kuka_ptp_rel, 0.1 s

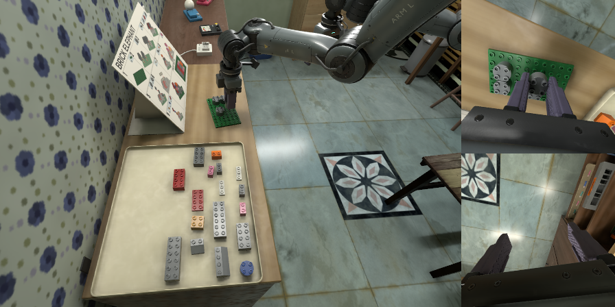R joints 15 -9 -31 78 7 -95 25, 463 7 127, 0 0 -100, 0 100 0, 94. L joints 19 -4 23 68 62 -78 -3, 452 397 55, 0 0 -100, -98 19 0, 30. Torso joints 656. Base. Camera -139 708 609, 54 -29 -79, -45 -89 3

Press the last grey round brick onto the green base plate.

L: PTP_REL {A1 0.01, A2 -0.07, A3 0.35, A4 -0.17, A5 -0.65, A6 0.26, A7 -0.14}
L: GRIP(0.3)
